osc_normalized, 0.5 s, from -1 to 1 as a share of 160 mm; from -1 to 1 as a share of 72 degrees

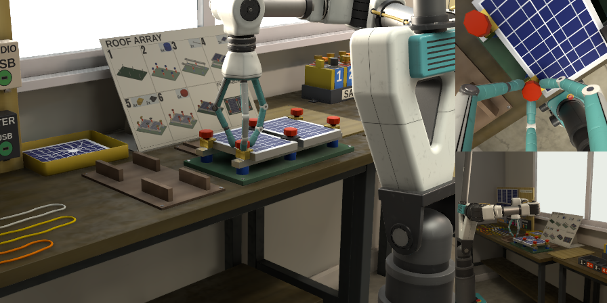R 468 -1 69, 0 0 -100, -91 -40 0, 28, tips 0 -18 200, 18 11 200, -18 11 200. Base. Camera -685 1087 525, 71 -64 -29, -67 -74 0

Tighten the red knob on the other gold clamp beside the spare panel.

[-0.001, 0.003, 0.006, -0.004, -0.003, -0.076, 0.68, 0.000, 0.154, -0.076, -0.192, -0.109, -0.118, 0.187, -0.110, -0.111, 0.000, 0.000, 0.000]
